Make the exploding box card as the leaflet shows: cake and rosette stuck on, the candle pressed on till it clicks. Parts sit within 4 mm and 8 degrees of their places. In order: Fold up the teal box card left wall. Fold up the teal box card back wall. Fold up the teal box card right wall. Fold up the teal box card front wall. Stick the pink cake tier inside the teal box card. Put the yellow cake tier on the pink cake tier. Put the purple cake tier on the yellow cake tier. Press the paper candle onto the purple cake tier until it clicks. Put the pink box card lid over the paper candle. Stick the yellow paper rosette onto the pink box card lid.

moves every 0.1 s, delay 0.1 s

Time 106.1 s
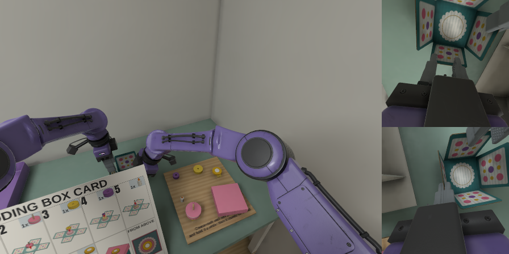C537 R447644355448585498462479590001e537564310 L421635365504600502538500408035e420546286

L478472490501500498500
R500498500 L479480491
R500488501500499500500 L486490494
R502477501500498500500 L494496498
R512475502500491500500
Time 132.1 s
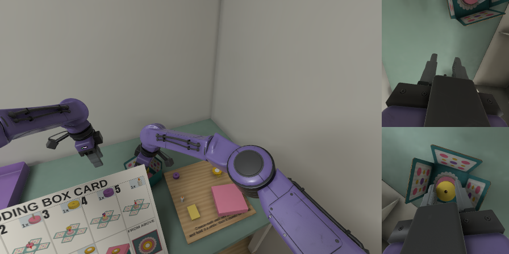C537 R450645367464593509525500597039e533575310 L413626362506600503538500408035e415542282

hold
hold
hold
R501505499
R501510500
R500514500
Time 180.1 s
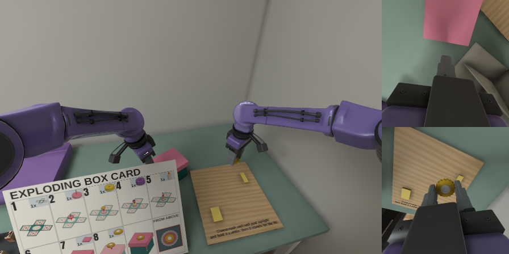C537 R540630368497600503568500573039e588547303 L462629360515598512564500423000e437534282

R432499506500478501500e454514519 L501500500
R432499507501478501500e451515516
R432499507501478501500e448517513
R431499507501478501500e443521511 L499500500
R432499507501479501500e440525507
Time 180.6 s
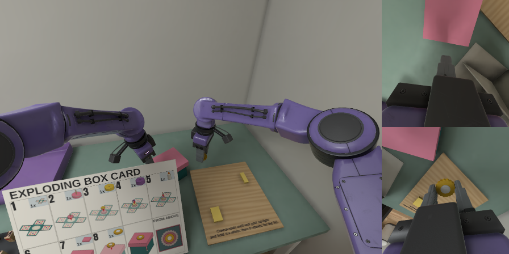C537 R508629371496600501537501593039e565553311 L462629360515598512564500423000e437534282

R436499507501479500500
R447499505501483500500
R462499503501487501500
R479500502501493501500
L501499499
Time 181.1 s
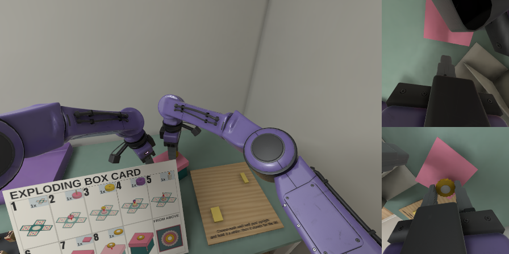C537 R481628373496600499508501600039e539565311 L462629360515598512564499423000e438534282

hold
hold
L500500500
R500501500
R500509501
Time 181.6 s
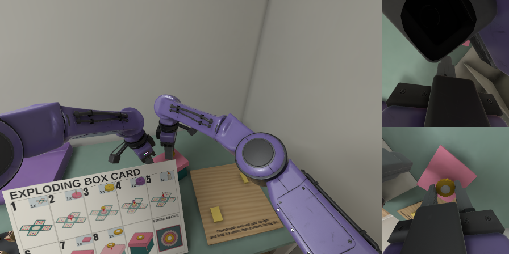C537 R479629374495600500506500600039e536567310 L462629360515598512563499423000e437534282

R500518501
R499521501
R499517501
R500514500
R500513499
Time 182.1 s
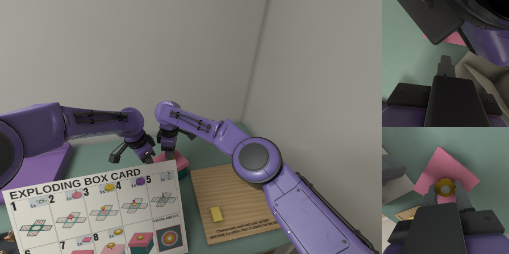C537 R479636374495600500506500600039e535571310 L462629360515598512563499423000e437534282

hold
R500509500
hold
hold
hold
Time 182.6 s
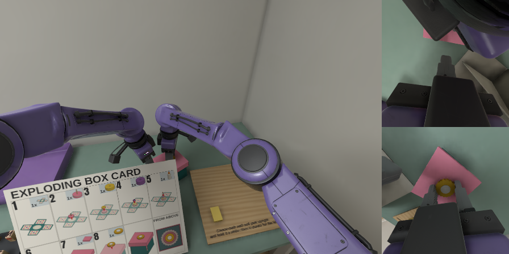C537 R479637375495600501506500600039e535571311 L462629360515598512563500423000e437534282

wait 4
R500505500
R500502500
R500498500
R500496500
R500495500
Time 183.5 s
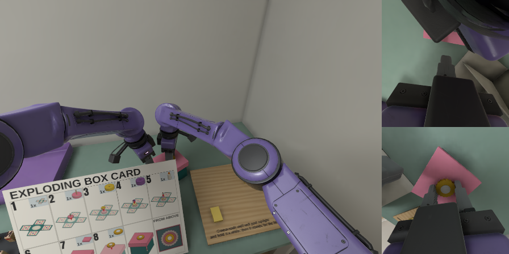C537 R479636374495600500506500600039e535570310 L462629360515598512563499423000e437534282

hold
hold
hold
hold
R500498500
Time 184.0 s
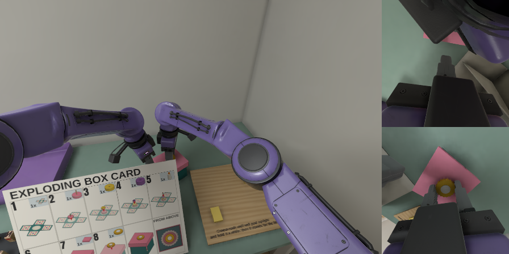C537 R479635374495600500506500600039e535570310 L462629360515598512563499423000e437534282

R500497499
R500500499
R500507500
R500512500
R500512500
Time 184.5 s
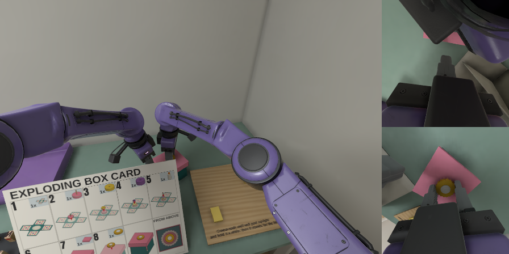C537 R479636374495600500506500600039e535570311 L462629360515598512563499423000e437534282

R500509500
hold
R500509500
hold
hold
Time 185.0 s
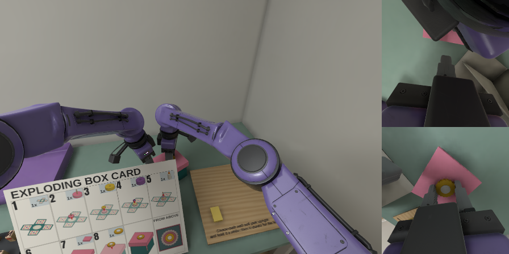C537 R479637375495600501506500600039e535571311 L462629360515598512563500423000e437534282

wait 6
R500505500
R500502500
R500498500
R500496500
R500495500
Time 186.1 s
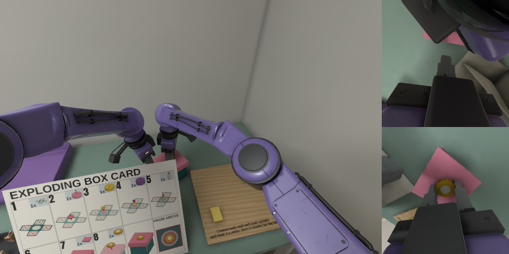C537 R479636374495600500506500600039e535570310 L462629360515598512563499423000e437534281

hold
hold
hold
hold
R500498500
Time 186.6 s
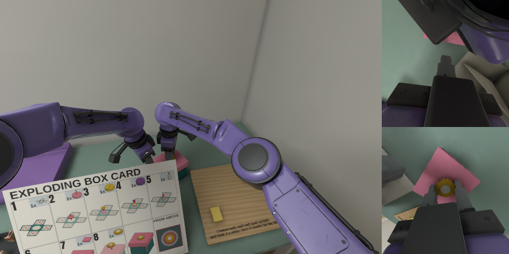C537 R479635374495600500506500600039e535570310 L462629360515598512563499423000e437534282

R500497500
R500501500
R500507499
R500512499
R501512500
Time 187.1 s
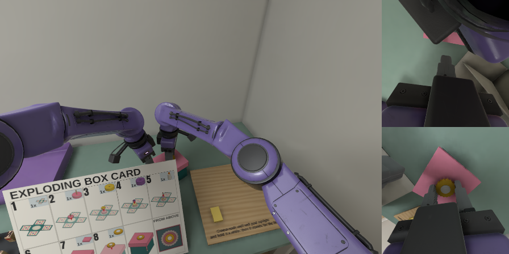C537 R479636374495600500506500600039e535570310 L462629360515598512563499423000e437534282

R501509500
hold
hold
hold
hold
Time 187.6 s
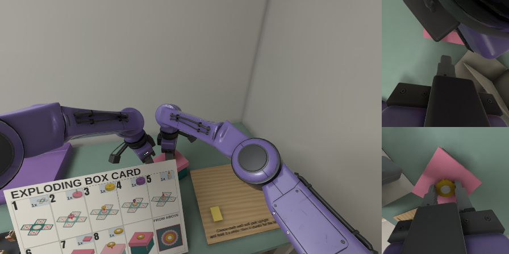C537 R479637375495600501506500600039e535570311 L462629360515598512563500423000e437534282

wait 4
R500509501
hold
hold
hold
R500506501
R500502501
R500498501
R501496500
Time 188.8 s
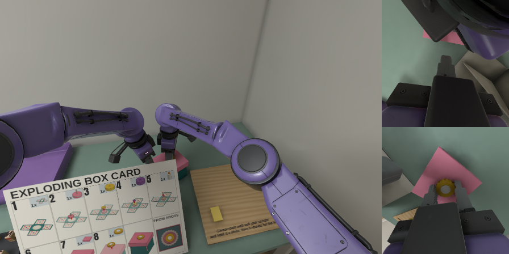C537 R479636374495600500506500600039e535571311 L462629360515598512563500423000e437534282

R501495500
R500496499
hold
hold
hold
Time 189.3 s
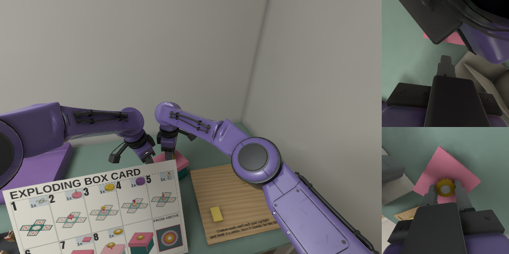C537 R479635374495600500506500600039e535570311 L462629360515598512563499423000e437534282

R500498500
R500497500
R500501500
R500507500
R500512500
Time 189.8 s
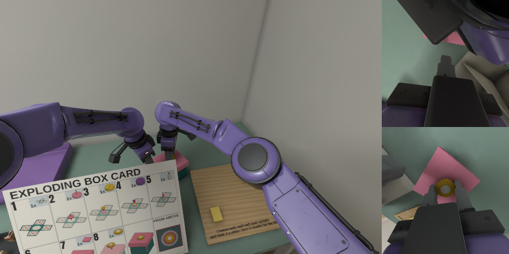C537 R479636374495600500506500600039e535570310 L462629360515598512563499423000e437534282

R500513500
hold
hold
R500510500
hold
hold
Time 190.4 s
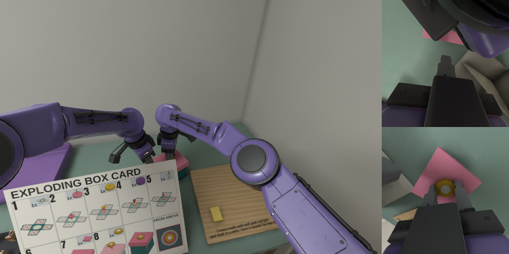C537 R479637375495600501506500600039e535571311 L462629360515598512563500423000e437534282

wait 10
R500506500
R500502500
R500498500e502501501
R500495500
hold
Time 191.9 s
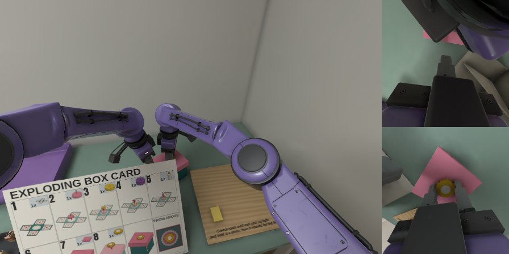C537 R479636374495600500506500600039e535570310 L462629360515598512563499423000e437534281

hold
hold
hold
hold
R500497500
